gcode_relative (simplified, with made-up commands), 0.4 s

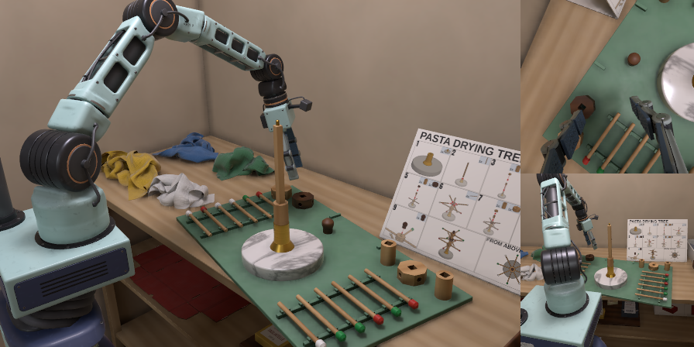R 651 105 162, 16 -17 -97, -72 -70 0, 78. Base. Camera -174 -966 700, 51 77 -38, 82 -57 -5

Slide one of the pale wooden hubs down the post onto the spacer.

G91 G1 X9.6 Y97.9 Z-43.1 A-7.9 B-8.0 C12.7 S78.1
